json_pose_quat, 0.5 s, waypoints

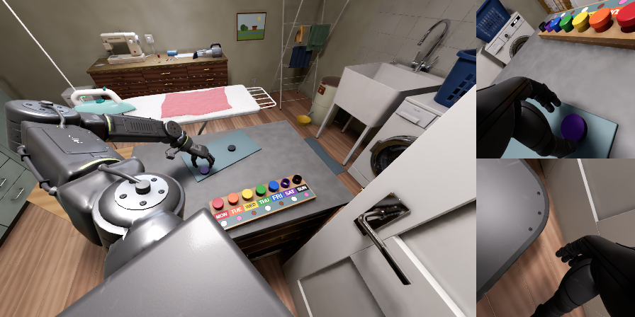R 41 -260 356, -48 -8 -87, 87 -2 -48, 81, tips 13 -10 103, 18 89 104, 3 90 105, -11 90 102, -24 88 86. L 294 503 832, 0 0 -100, -78 62 0, 48, tips 12 -9 105, 20 -69 105, 5 -69 105, -8 -34 55, -18 -33 50. Base. Head 48 47. Camera 104 61 1364, 46 51 -73, 74 -67 0
{"right": {"position": [0.041, -0.260, 0.356], "rotation": [0.147, -0.684, -0.683, 0.208], "gripper": 0.081, "thumb": [0.013, -0.010, 0.103], "index": [0.018, 0.089, 0.104], "middle": [0.003, 0.090, 0.105], "ring": [-0.011, 0.090, 0.102], "little": [-0.024, 0.088, 0.086]}, "left": {"position": [0.294, 0.503, 0.832], "rotation": [0.002, 0.436, -0.900, 0.001], "gripper": 0.048, "thumb": [0.012, -0.009, 0.105], "index": [0.020, -0.069, 0.105], "middle": [0.005, -0.069, 0.105], "ring": [-0.008, -0.034, 0.055], "little": [-0.018, -0.033, 0.050]}, "base": [0.000, 0.000, 0.000], "head": [0.840, 0.817]}

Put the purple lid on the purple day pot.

{"left": {"position": [0.295, 0.503, 0.802], "rotation": [0.002, 0.436, -0.900, 0.000], "thumb": [0.012, -0.010, 0.105], "index": [0.020, -0.068, 0.105], "middle": [0.005, -0.068, 0.105], "little": [-0.018, -0.033, 0.049]}}
